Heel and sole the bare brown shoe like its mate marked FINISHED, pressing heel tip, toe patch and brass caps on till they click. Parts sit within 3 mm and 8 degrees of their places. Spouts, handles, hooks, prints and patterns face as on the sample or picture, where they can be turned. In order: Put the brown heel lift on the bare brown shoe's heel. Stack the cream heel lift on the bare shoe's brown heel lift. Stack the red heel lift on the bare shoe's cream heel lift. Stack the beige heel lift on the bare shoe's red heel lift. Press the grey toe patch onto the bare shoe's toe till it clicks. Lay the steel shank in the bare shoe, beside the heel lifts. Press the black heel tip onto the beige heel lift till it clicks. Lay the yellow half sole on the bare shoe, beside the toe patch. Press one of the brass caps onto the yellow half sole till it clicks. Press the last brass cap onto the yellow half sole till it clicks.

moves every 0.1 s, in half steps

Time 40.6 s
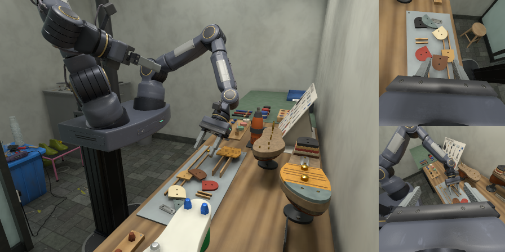C519 R471512422567541562563511423110e393447441 L511593437450572452422486560062e527491519

L477570474499514510500
L486550485498510508500
L495524494
hold
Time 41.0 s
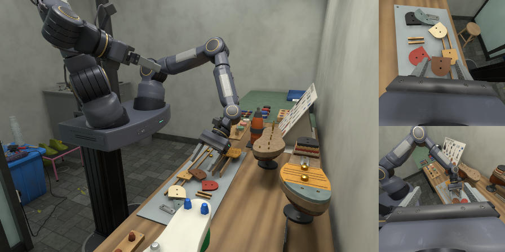C519 R471512422567541562563511423110e393447441 L508603434444569454426483565069e530504512

hold
hold
L496506499506502500500
L492516498511504499500
L490524497513506500500
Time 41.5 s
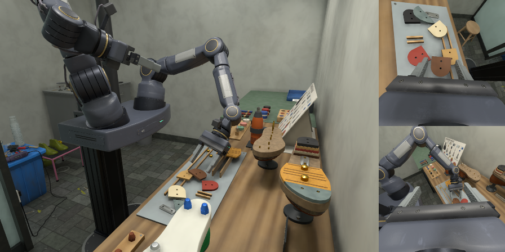C519 R471512422567541562563511423110e393447441 L508604434443571458427481566069e529504509

L492526500510504501500
L495524503
L494520505
L496512505
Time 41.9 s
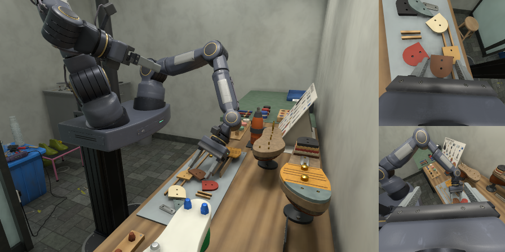C519 R471512422567541562563511423110e393447441 L506610434442572462428477566069e528508505

hold
hold
L499498502500502500460
L499498502500502500460
